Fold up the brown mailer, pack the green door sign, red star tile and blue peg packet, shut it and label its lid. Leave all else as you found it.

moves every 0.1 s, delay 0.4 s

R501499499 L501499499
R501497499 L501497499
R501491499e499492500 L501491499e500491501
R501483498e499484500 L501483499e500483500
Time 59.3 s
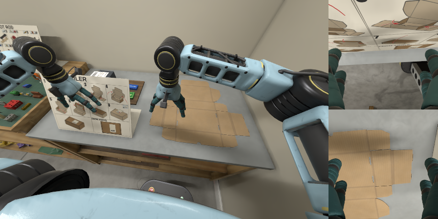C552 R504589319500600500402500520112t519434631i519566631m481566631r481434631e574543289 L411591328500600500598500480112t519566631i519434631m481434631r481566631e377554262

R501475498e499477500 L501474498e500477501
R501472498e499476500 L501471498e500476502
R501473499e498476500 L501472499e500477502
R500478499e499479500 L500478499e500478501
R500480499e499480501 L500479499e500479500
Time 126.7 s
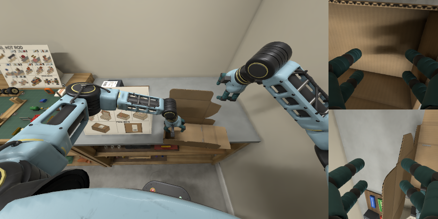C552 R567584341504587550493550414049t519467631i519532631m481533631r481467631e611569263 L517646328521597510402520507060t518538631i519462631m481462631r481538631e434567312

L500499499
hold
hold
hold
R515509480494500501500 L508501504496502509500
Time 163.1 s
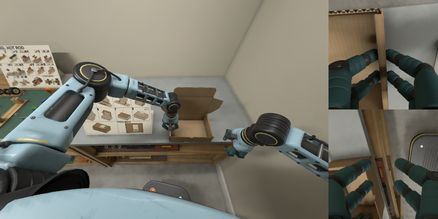C552 R574621293504598517480518404031t518476631i519524631m481524631r481476631e624572228 L511648332500600500400500509004t518509630i519488631m481491631r481511631e446553315

L536500502501497499500e534510489
L533500502501497499500
L529500501500497499500
L525500501
L518500500
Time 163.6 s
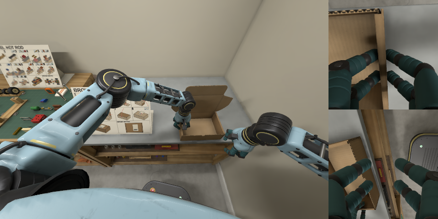C552 R574620293504599517480517404031t518476631i519524631m481524631r481476631e624571228 L527647333499600500400499503004t518509630i519488631m481491631r481511631e461556312

L512500500501499499500
hold
hold
L499500500500500500500
hold
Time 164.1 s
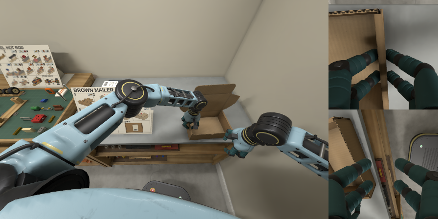C552 R574621293504599517480517404031t518476631i519524631m481524631r481476631e624571228 L539647334500600499400500500004t518509630i519488631m481491631r481511631e473562307

L499500499
hold
hold
R498499499 Lt500489495m500519490r500481490
R498499498
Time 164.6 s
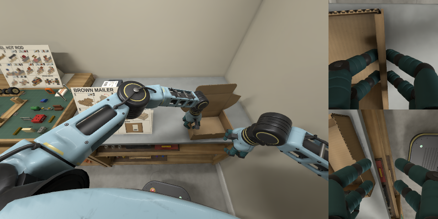C552 R574621293504599517480517404031t518476631i519524631m481524631r481476631e624571228 L540647334500600500400500499004t518509630i519488631m481491631r481511631e475562306

hold
hold
R499499499
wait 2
L498500499
L497500499 B501501498
L496500498500499500500 B502502495
L494500497500498500500 B503503492
L493500497500498500500 B504504491
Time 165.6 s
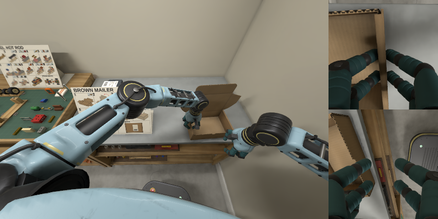C552 R574620293504599517480517404031t518476631i519524631m481524631r481476631e624571228 L540647334500600500400500499004t518509630i519488631m481491631r481511630e475562306

L492500496500497500500 B506504489
L490500496500497500500 B507505486
L489500495500496500500 B507506484
L488500494500496500500 B508506483
L487500493500496500500 B509507481
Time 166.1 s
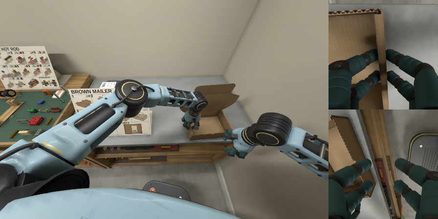C552 R574620293504599517480517404031t518476631i519524631m481524631r481476631e624571228 L539647333500600500400500497004t518509630i519488631m481491631r481511630e473562307

L487500493500495500500 B509508480
L486500493500495500500e489493505 B509508479
L485500492500495500500e489490504 B510508478
L485500491499495500500 B511508477
L485500491499494500500 B511509476
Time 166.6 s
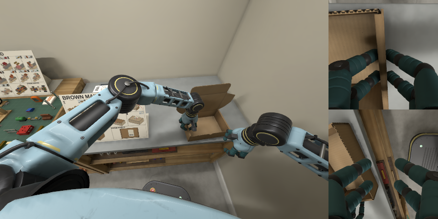C552 R574620293504598517480517404031t518476631i519524631m481524631r481476631e624571228 L534647331500600500400500492004t518509630i519488631m481491631r481511630e468559310

L484500490500494500500 B511509476
L484500490500494500500 B511509476
L485500490500494500500 B511509477
L486500490500494500500 B511509477
L486500490500495500500 B510508477
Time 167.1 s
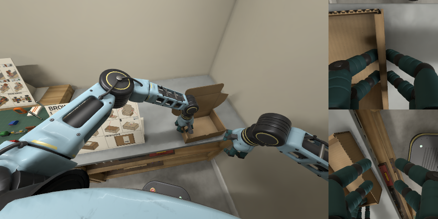C552 R574621293504598517480517404031t518476631i519524631m481524631r481476631e624571228 L528648328500600500401500483004t518509630i519488631m481491631r481511630e462556312

L486500490500495500500 B510507478
L488500490499495501500 B509507480
L489500491499495501500 B508507482
L489500492500496500500 B508507483
L490500492500496500500 B507506484
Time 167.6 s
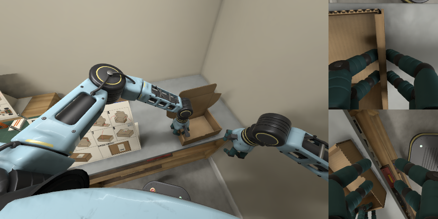C552 R574621293504599517480517404031t518476631i519524631m481524631r481476631e624571228 L522648324500600500403501474004t518509630i519489631m481491631r481511630e457553313

L491500493500497500500 B506505486
L493500493500497500500 B505504488
L494500494500498500500 B505504491
L495500495500498500500 B504503493
B502502495
